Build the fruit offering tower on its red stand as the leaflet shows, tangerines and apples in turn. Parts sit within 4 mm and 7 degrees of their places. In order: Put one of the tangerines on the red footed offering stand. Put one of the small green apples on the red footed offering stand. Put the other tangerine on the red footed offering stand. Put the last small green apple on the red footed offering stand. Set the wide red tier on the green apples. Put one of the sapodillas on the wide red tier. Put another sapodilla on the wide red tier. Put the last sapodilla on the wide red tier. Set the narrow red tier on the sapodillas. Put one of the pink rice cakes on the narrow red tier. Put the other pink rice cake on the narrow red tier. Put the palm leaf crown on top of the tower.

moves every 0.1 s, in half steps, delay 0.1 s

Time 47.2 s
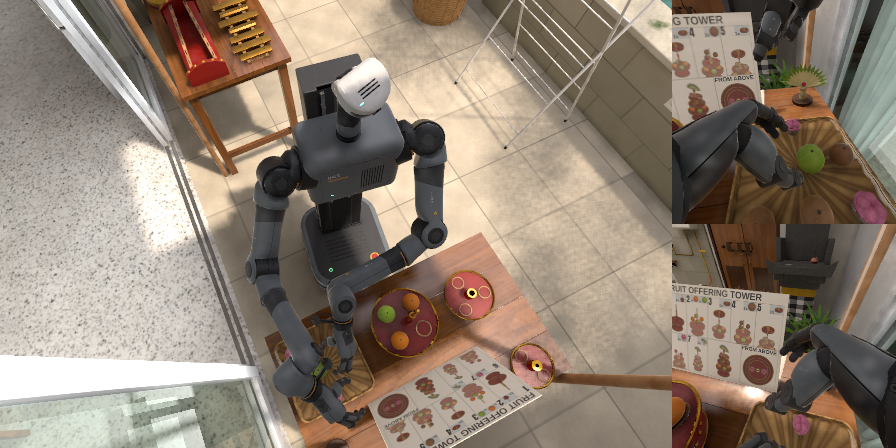C568 R505779231553582520535500406065t516506624i527587625m506588624r487541566e437773321 L486809257454583468445501583065t517494624i527413625m506413625r487460566e567772350

L493510487500504502500
L497504492
L500502496
hold
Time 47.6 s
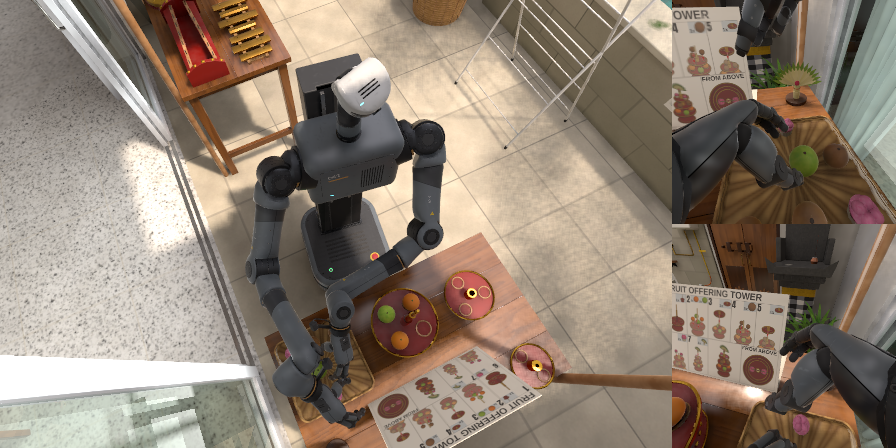C568 R505779231553582520535500406065t516506624i527587625m506588624r487541566e437773321 L484811255453583469447501585065t517494624i527413625m506413625r487460566e563771349

hold
hold
L487518491
L472536484e465488489
L470542483e464480485
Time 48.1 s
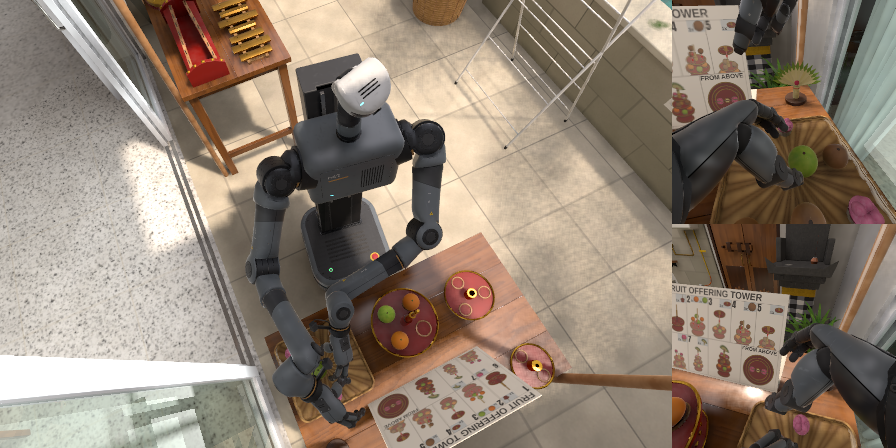C568 R505779231553582520535500406065t516506624i527587625m506588624r487541566e437773321 L483813254452582469447501585065t517494624i527413625m506413625r487460566e561771349

L478540484498500500500t500498500i500503500m500503500e467480487
L485536489t500493500i499509500m500508500e471482491
L489530493t500489500i499510500m500511500e477486492
L496518496i500505500m500505500e487492495
